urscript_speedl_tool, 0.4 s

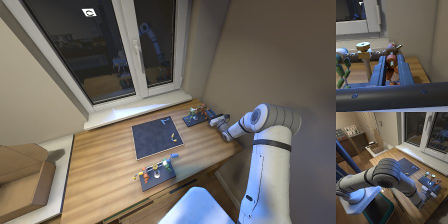R 306 612 582, -38 0 92, 92 -1 38, 18. Base. Head 52 47. Camera 1547, 0 73 68, 100 0 0

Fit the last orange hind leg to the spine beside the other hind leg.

speedl(in_tool([0.001, -0.001, 0.021, 0.00, -0.01, -0.02]), a=5)
rq_move(255)
set_base([0.000, 0.000, 0.000])
set_head([0.00, 0.00])
